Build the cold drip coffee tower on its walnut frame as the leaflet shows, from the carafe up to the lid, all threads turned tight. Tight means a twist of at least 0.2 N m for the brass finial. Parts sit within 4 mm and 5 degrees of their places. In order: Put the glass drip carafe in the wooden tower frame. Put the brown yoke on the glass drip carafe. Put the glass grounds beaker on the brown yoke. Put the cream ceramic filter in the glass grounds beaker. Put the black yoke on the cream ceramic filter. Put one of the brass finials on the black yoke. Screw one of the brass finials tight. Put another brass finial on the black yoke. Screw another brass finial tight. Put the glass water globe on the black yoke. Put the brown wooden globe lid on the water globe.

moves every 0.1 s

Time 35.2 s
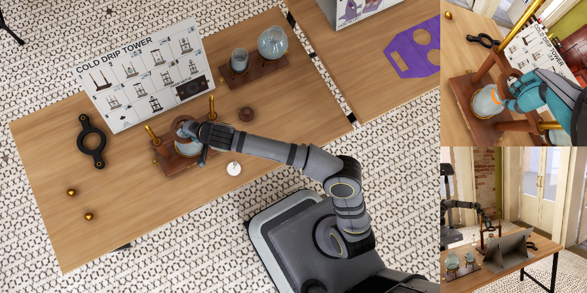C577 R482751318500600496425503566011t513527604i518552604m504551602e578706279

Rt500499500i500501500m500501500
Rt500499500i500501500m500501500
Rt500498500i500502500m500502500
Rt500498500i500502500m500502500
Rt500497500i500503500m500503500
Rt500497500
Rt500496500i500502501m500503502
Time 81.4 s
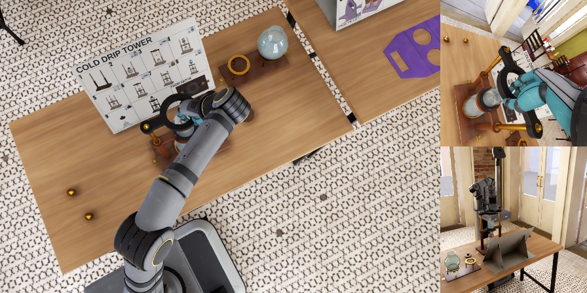C577 R485712318503600497412504548010t514530604i519554604m504552602e468661244

R499502500
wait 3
Rt500508497i500496499m500496498
Rt500501500i500499500m500499500
Rt500499500i500501500m500501500
Rt500499500i500502500m500502500
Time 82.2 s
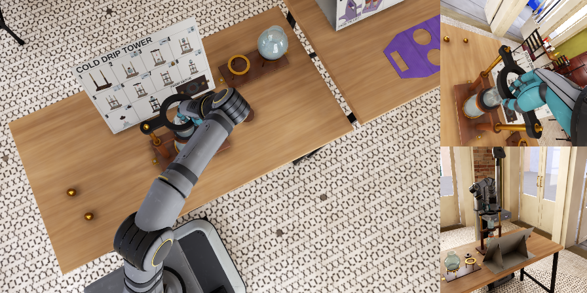C577 R485713318503600497412504548014t514528605i519555604m504553602e467661244

Rt500498500i500502500m500502500
Rt500498500i500503500m500503500
Rt500497500i500503500
Rt500495500m500502501
Rt499494500i499501501m500501502
Rm500502502
hold
Rm500502501
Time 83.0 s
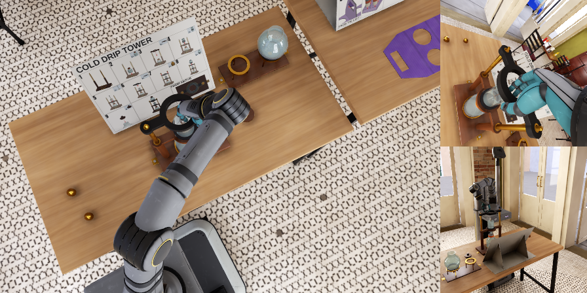C577 R485713318503600497412504548025t513521605i519559605m504557604e467661244

Ri499500500
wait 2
R500488501t499494500i500506500m500506500
R498475501t499491500i500509500m500509500
R492461498
R483457494t500495500
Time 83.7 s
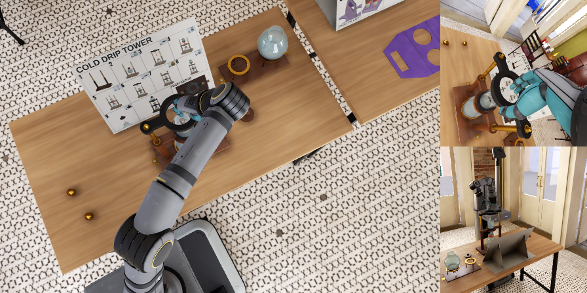C577 R484706318503600497412504548040t512513605i518566605m504566605e468661243

R467464487501501500500
R454476481501502501500
R444491477501502501500
R441502476501503501500
R440512478501504501500
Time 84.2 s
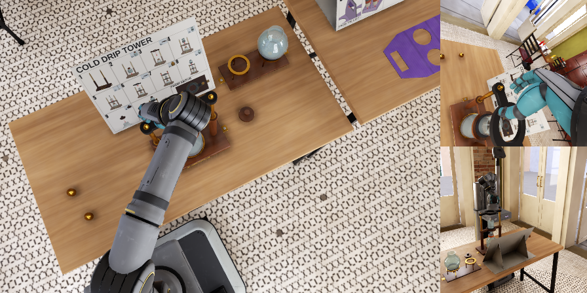C577 R465696311502600499413503550044t512511605i518567605m504568605e461652228

R441519479500505501500
R442525481500505501500
R444529482500506500500
R446533483500506500500
R448536484500507500500
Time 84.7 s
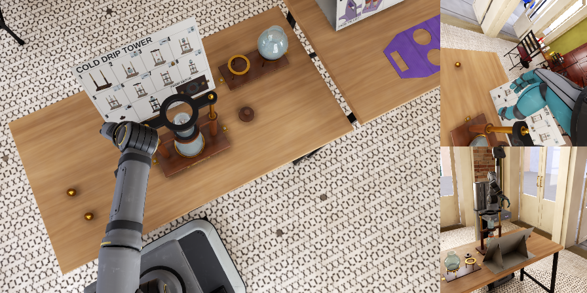C577 R440707303502600499418502557044t513511605i518567605m504568605e460649214

R449539485500507501500
R450540486501507501500
R451541486500506501500
R452542486500506500500
R453543486500506500500
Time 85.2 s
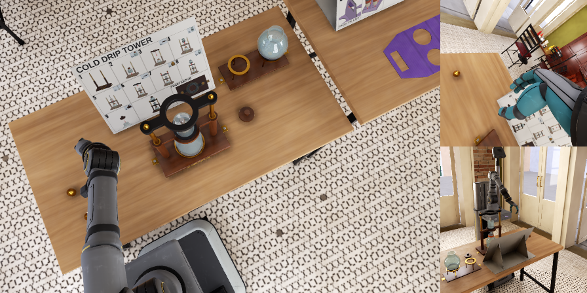C577 R418725297501600499424502565044t513511605i518567605m504568605e458649213

R453544486501506500500
R454544485501505501500
R455545485500505501500
R456545484500504501500
R456545484500503500500
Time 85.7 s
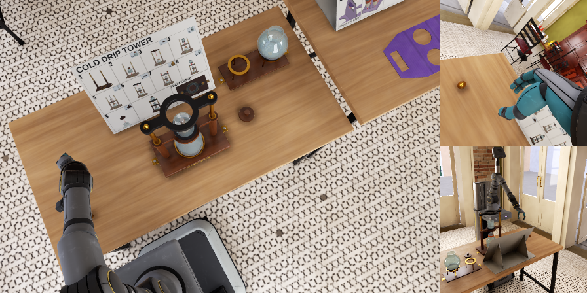C577 R398745291501600499430501571044t513511605i518567605m504568605e450651220

R457546484
R457547484
R459548484501500501500
R462550483501499501500
R467552485501498501500e482531541
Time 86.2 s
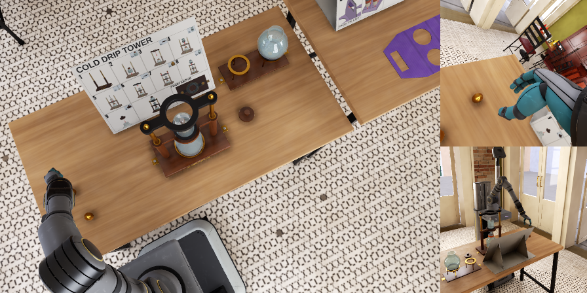C577 R378768283501600500430501572044t513511605i518567605m504568605e437659232

R473552488500496501500e485535543
R483546493
R491536496500497501500
R497522499
hold
